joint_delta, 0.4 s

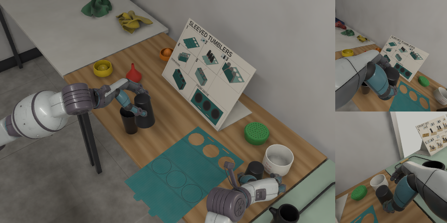R joints 66 28 -24 98 11 -68 93, 936 -220 122, 58 48 -66, 65 -76 1, 80, tips 21 8 153, 30 108 154, 6 108 154. L joints 69 43 -29 120 26 -79 102, 809 203 235, 52 -55 -66, -73 -68 0, 52, tips 22 -21 153, 30 -91 154, 5 -96 154. Torso joints 411. Base. Camera 287 -484 1125, 46 50 -73, 73 -68 0

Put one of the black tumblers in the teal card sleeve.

R500500500501501500500501t500500500i500500500m500500500 L471441441509410499539485t501483497i500510498m500508498 B500500500
